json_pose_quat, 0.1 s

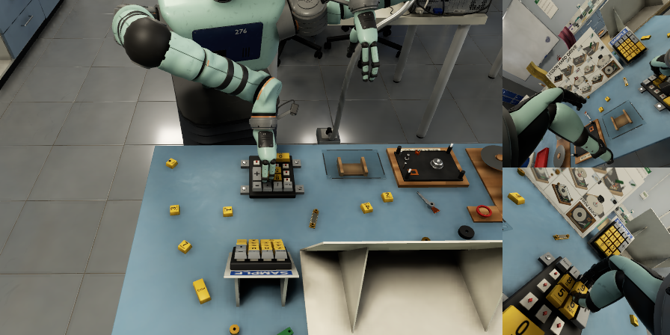R 473 25 844, 3 -1 -100, 97 -24 3, 17, tips 14 23 104, 17 53 105, 3 53 105. L 394 254 1065, 0 0 -100, -100 0 0, 81, tips 13 10 103, 18 -89 104, 3 -90 105. Base. Camera 1119 -174 1575, -67 16 -72, 24 97 0
{"right": {"position": [0.473, 0.025, 0.844], "rotation": [0.013, 0.787, 0.617, 0.009], "gripper": 0.017, "thumb": [0.014, 0.023, 0.104], "index": [0.017, 0.053, 0.105], "middle": [0.003, 0.053, 0.105]}, "left": {"position": [0.394, 0.254, 1.065], "rotation": [0.002, 0.707, -0.707, -0.001], "gripper": 0.081, "thumb": [0.013, 0.010, 0.103], "index": [0.018, -0.089, 0.104], "middle": [0.003, -0.090, 0.105]}, "base": [0.000, 0.000, 0.000]}

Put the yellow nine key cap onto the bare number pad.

{"right": {"rotation": [0.013, 0.787, 0.617, 0.010], "gripper": 0.002, "thumb": [0.014, 0.031, 0.102], "index": [0.017, 0.047, 0.104], "middle": [0.003, 0.050, 0.104]}, "left": {"rotation": [0.001, 0.707, -0.707, -0.001]}}
